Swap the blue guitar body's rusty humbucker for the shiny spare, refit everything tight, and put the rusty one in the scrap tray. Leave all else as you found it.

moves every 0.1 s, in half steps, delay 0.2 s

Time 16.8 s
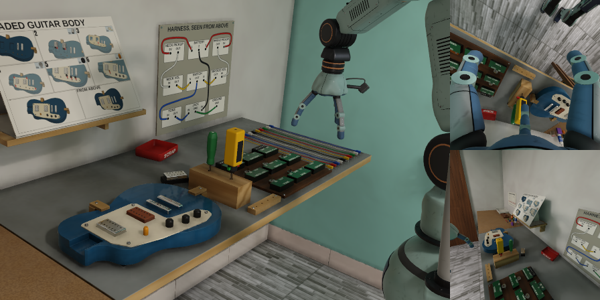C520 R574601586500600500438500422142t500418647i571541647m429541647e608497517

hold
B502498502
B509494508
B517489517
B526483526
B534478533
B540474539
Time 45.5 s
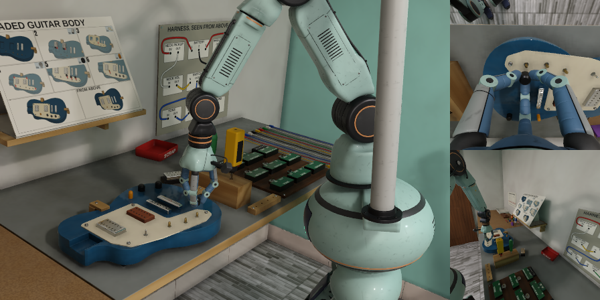C520 R488645548500600500407500462013t500485647i513508647m490506646e535509556

R449500592t500508496i490491494m505497497
R449500592i490492494m505497497
R453506583t500507497i492493495m503498498
R459516569
R475532540
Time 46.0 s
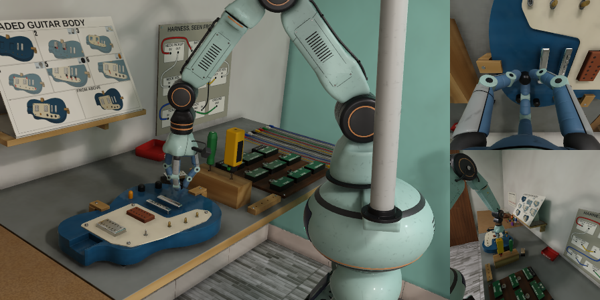C520 R474645573500600499407500463014t500484647i514508647m489507646e528515569

R493542514
R498536502
R500522500
R500510500
hold
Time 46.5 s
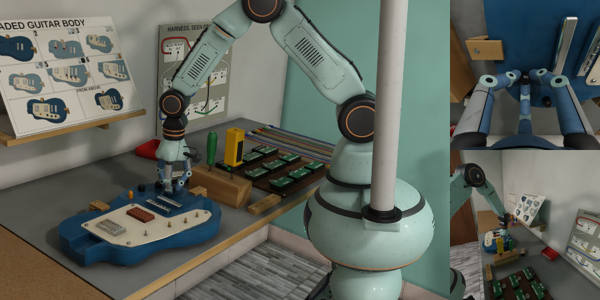C520 R470653578500600500407500463015t500484647i514508647m488507646e523520571

Ri493494496m503498498
hold
Rt500505498i495495497m502498499
Rt500502499i498498499m501499500
R500502500t500499500i501500500m499501500
R500500500t500496500i503501500m498502500
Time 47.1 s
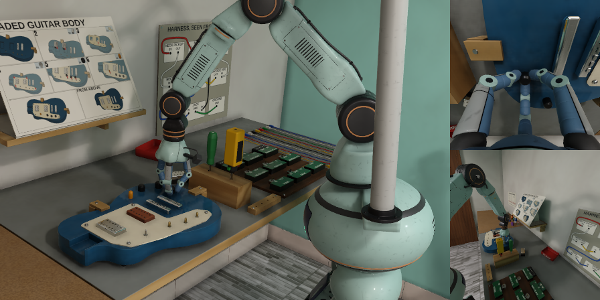C520 R471654578500600500407500463015t500484647i514508647m488507646e522521572

R502492500t500495500i505502500m496503500
R502466498t500483499i515508499m486508500
R500438498t500475499i522513499m477513500
R500412500t500468500i528517500m470517501
R502396500t500466500i531518500m467519500
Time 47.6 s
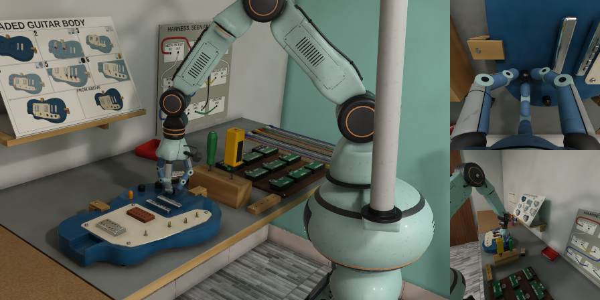C520 R471650578500600500407500463029t500476647i520511647m482511646e524519571

R502390500t500464500i532519500m466519500
R502390502t500474499i525514499m474514499
R510394510t500487499
R523402522t500496499i505503499
R543426544500498498500t500499500
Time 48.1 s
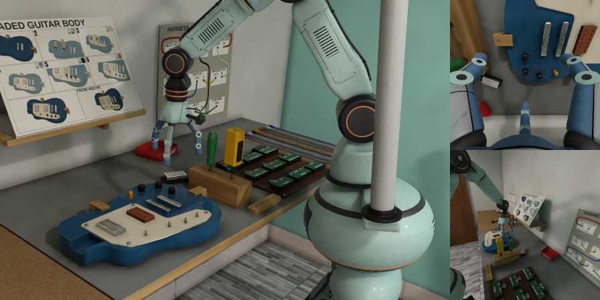C520 R471623578499600500407499463138t500422647i566538647m434538648e539506569

R563456563500496498500
R575482573500496498500
R578496576502496500500
R579502578502496500500
R581504580502496498500
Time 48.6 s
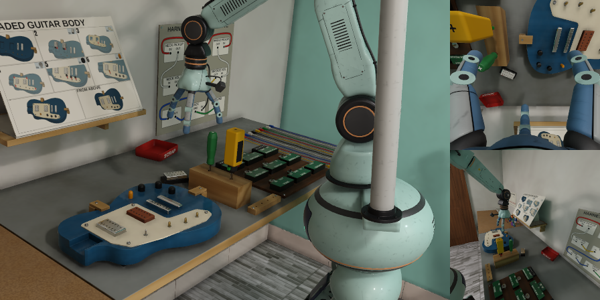C520 R484606591500600499408499460142t500418646i571541646m429541647e556498570

R581504580502496498500
R581504578502496498500
R575504573502496498500
R568504568502496500500
R553502553
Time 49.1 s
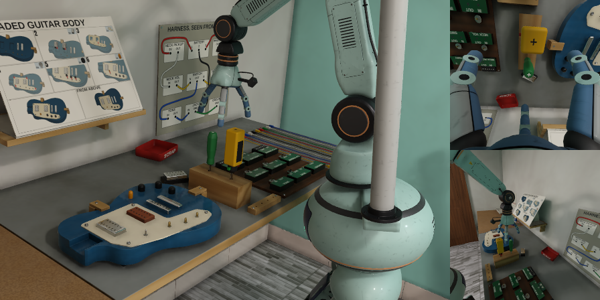C520 R506606612500600499410499457142t500418647i571541646m429541647e566495572

R535502534502498498500
R516502517
hold
hold
hold
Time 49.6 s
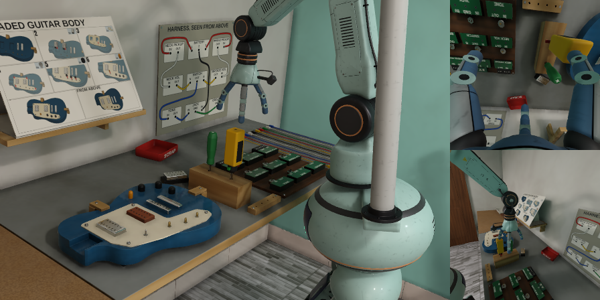C520 R518606624500600499411500455142t500418647i571541646m429541647e569494573

hold
hold
hold
R514516518
R527538531
R521568524
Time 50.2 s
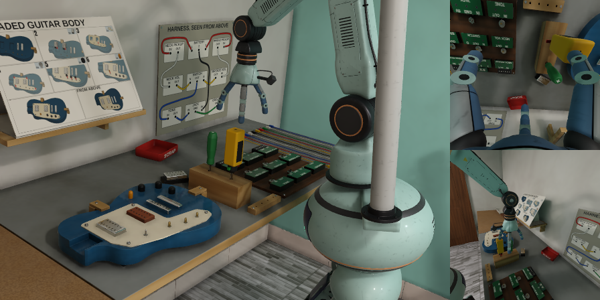C520 R518607625500600500411500455142t500418647i571541646m429541647e568494573

R508590511
R501598504
R500594502
R502578500
R502560500
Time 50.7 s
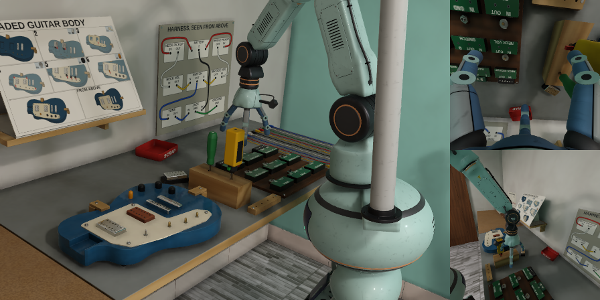C520 R522628629501600499411500455142t500418647i571541646m429541647e560499584

R500542500
R500530498
R500518498
R497506496
R495500493
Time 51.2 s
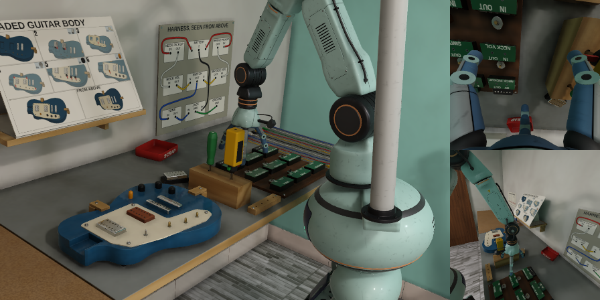C520 R522642629500600500411500455142t500418647i571541646m429541647e552505592

R494500491
R492500489
R489500488
R489500488
R491500487
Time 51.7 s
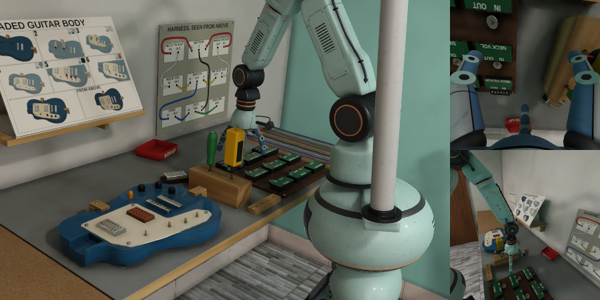C520 R520642627500600500411500455142t500418647i571541647m429541647e551505592

R494500491
Ri502504499
hold
hold
R511484516t500513500i490494500m510494500
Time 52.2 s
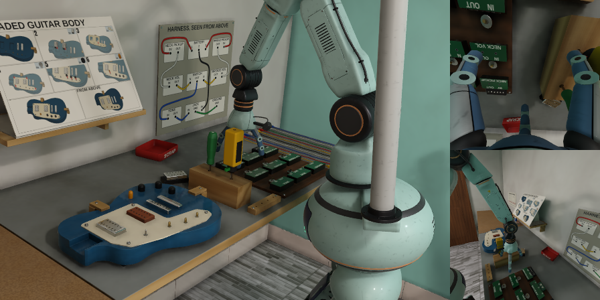C520 R519642625500600500411500455142t500418647i571541647m429541647e550505591

R521464526
R516436519t500510499i491494499m509495499
R505412507t500506499i491495499m509495499
R500402500t500505500i490494500m510495500
R500402498500500500500t500505500i490494500m510494500
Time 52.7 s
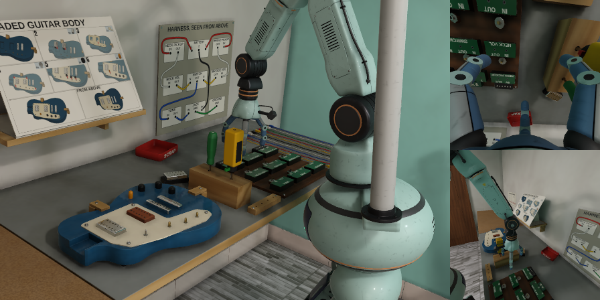C520 R522631629500600500411500455121t500432646i560534647m440534647e556502588

R498406492500496500500t500506500i489494500m511494500
R497418482500492500500t500507500i490494500m510494500
R487452456500482498500t500508500i490494500m510494500
R481484432498472498500t500509500i496497500m504497500
R476498421498466500500t500509500i496498500m504498500
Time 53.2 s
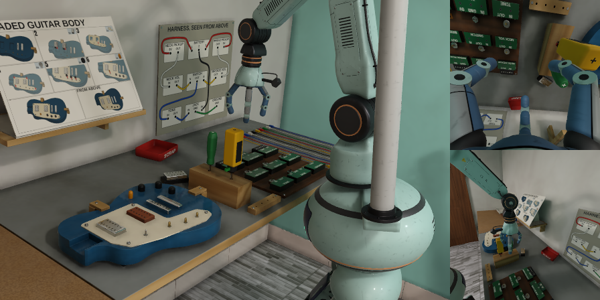C520 R521607626499600501413500451090t500441646i544525647m456525647e569494574

R478500419500466500500t500509500i497498500m504498500
R479500425500468500500t500501500i498499500m502499500
R481502434498472500500t500503500i493496499m507496499
R486502452498480500500t500505500i499499500m501499500
R492502469498486500500t500504500i497498500m503498500
